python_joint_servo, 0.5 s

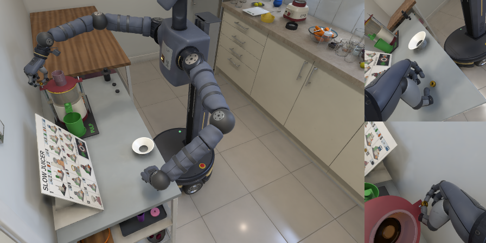R joints 98 25 -101 55 102 -49 -2, 744 -146 1002, 3 2 -100, 86 50 4, 4, tips 19 33 106, 19 59 109, 7 45 63, -10 43 56, -22 42 51. L joints 60 81 -90 77 135 -69 -113, 386 479 776, 1 -4 -100, -1 100 -4, 16, tips 17 -25 106, 17 -69 108, 6 -43 74, -10 -40 66, -22 -39 60. Torso joints 657. Base. Camera 560 1032 1718, -34 -63 -69, -90 44 4
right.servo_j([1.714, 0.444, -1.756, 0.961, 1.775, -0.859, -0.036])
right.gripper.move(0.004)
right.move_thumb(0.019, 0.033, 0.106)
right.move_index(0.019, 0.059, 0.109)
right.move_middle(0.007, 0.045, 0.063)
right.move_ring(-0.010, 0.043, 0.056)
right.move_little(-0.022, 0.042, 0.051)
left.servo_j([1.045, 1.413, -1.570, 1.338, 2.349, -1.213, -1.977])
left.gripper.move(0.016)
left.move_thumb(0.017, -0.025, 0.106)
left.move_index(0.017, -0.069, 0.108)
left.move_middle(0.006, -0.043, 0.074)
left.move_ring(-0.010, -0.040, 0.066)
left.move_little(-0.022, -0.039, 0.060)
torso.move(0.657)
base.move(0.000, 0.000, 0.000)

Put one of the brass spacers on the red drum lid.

right.servo_j([1.698, 0.444, -1.756, 0.962, 1.765, -0.845, -0.034])
right.gripper.move(0.000)
right.move_thumb(0.019, 0.050, 0.096)
right.move_index(0.022, 0.040, 0.096)
right.move_ring(-0.010, 0.043, 0.055)
left.move_index(0.017, -0.069, 0.107)
left.move_little(-0.021, -0.038, 0.059)
